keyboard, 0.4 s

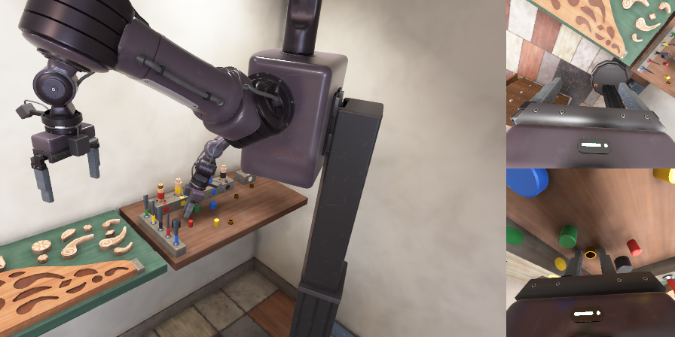R -196 748 1124, -33 94 -9, 25 0 -97, 32. L -350 365 623, 0 100 0, 36 0 93, 110. Base. Camera 765, 4 43 90, 100 -9 0

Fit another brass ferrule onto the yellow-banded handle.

R> r3 x23
